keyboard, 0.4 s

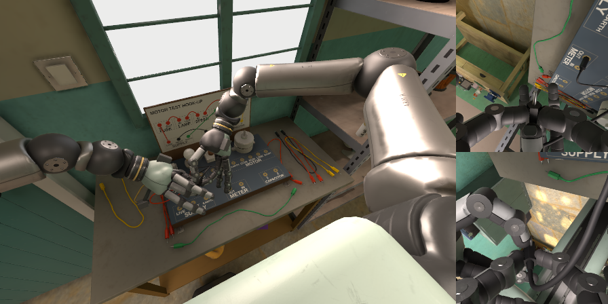R -75 434 269, -38 58 -72, 76 64 12, 5, tips 0 -14 144, 23 80 144, 0 8 146, -23 81 144. L -85 446 254, 80 60 3, -37 45 82, 8, tips 0 15 130, 23 -77 145, 0 -10 132, -23 -78 145. Base. Head -24 49. Camera 662, 0 76 65, 100 0 0

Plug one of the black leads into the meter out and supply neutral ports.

R> x5 index 0 -1 1 ring 0 -2 1 L> z18 thumb 0 8 -1 index 0 -14 -7 middle 0 -9 -1 ring 0 -14 -8
